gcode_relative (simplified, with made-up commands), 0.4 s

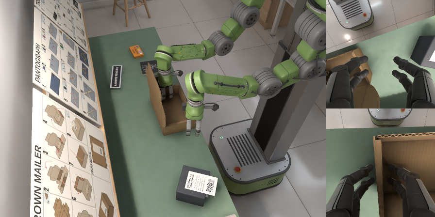R 545 -110 825, 0 0 -100, 0 100 0, 31, tips 19 -24 150, 18 23 149, -18 23 150, -18 -23 150. L 515 208 942, 0 0 -100, 35 94 0, 57, tips 18 37 146, 18 -37 146, -18 -37 147, -18 37 147. Base. Camera 823 894 1919, -17 -63 -76, -96 27 -1

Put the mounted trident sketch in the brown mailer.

T1 G91 G1 X0.0 Y0.0 Z0.0 A0.0 B0.0 C0.0 S126.1
T1 M100 (thumb) 0.1 -32.4 -6.2
T1 M100 (index) 0.0 27.2 -5.6
T1 M100 (middle) 0.0 27.8 -5.6
T1 M100 (ring) 0.0 -30.7 -6.1
T2 G91 G1 X0.0 Y0.0 Z0.0 A0.0 B0.0 C0.0 S56.8
